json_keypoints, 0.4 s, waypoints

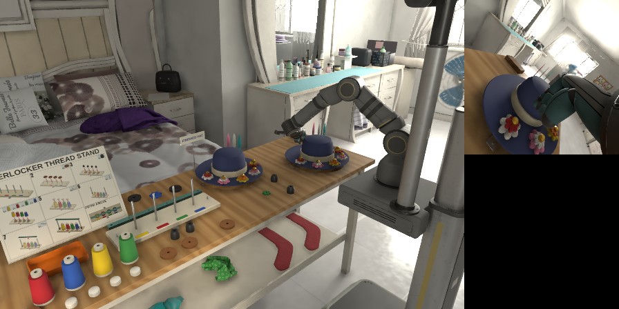R 564 -44 141, 18 -34 -92, 22 -90 38, 0, tips 18 37 67, 15 38 104, 5 37 62. Base. Camera -484 1195 784, 72 -56 -40, -62 -78 -2
{"arm": {"points": [541.4, -3.2, 252.2, 561.3, -34.9, 137.7, 565.8, -52.9, 145.2], "thumb": [17.8, 36.8, 67.5], "index": [15.0, 37.9, 103.9], "middle": [5.2, 37.0, 62.1]}, "base": [0.0, 0.0, 0.000]}

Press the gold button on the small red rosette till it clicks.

{"arm": {"points": [542.2, 24.9, 312.5, 560.8, -6.5, 197.8, 565.4, -24.5, 205.2], "thumb": [17.8, 37.8, 68.0], "index": [14.1, 40.5, 105.1], "middle": [5.2, 37.0, 62.0]}, "base": [0.0, 0.1, 0.000]}
